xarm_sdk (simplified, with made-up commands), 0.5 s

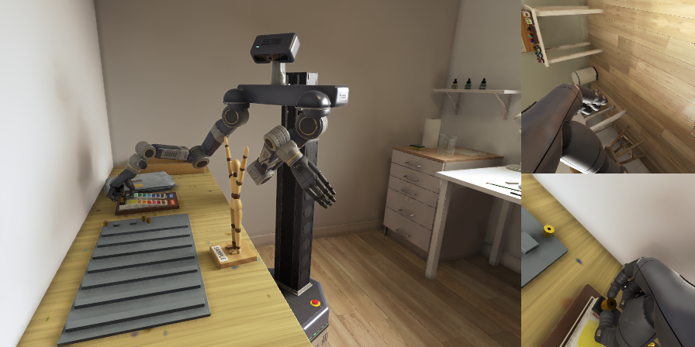R 558 -398 51, -1 0 -100, 95 -32 -1, 8, tips 17 31 106, 18 63 108, 6 44 68, -10 40 60, -21 39 54. L 199 341 186, -70 29 -65, -58 -76 29, 96, tips 15 12 123, 21 -106 124, 4 -106 125, -13 -107 122, -28 -104 102. Base. Camera 1057 882 533, -70 -66 -27, -69 72 1
right.set_servo_cartesian([558.0, -398.4, 51.1, -179.5, 0.2, 71.5])
right.set_gripper_position(66)
right.move_thumb(16.8, 31.1, 106.1)
right.move_index(18.4, 63.5, 107.9)
right.move_middle(6.2, 43.7, 67.6)
right.move_ring(-9.8, 40.5, 60.3)
right.move_little(-21.3, 39.0, 54.5)
left.set_servo_cartesian([199.0, 341.4, 185.6, 156.0, 44.5, -54.7])
left.set_gripper_position(850)
left.move_thumb(15.0, 12.0, 123.1)
left.move_index(21.1, -105.7, 124.2)
left.move_middle(4.0, -106.2, 125.3)
left.move_ring(-12.6, -106.9, 121.5)
left.move_little(-28.2, -104.4, 102.2)
base.move(0.0, 0.0, 0.0)

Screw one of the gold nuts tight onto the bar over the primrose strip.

right.set_servo_cartesian([560.0, -400.0, 51.2, -180.1, -0.2, 119.3])
right.set_gripper_position(9)
right.move_thumb(18.3, 37.0, 104.1)
right.move_index(19.1, 56.9, 104.9)
right.move_middle(6.2, 43.7, 74.6)
right.move_ring(-10.8, 40.1, 65.1)
right.move_little(-21.3, 39.0, 59.5)
left.set_servo_cartesian([199.4, 341.4, 185.6, 155.9, 44.5, -54.8])
base.move(-0.1, 0.0, 0.0)
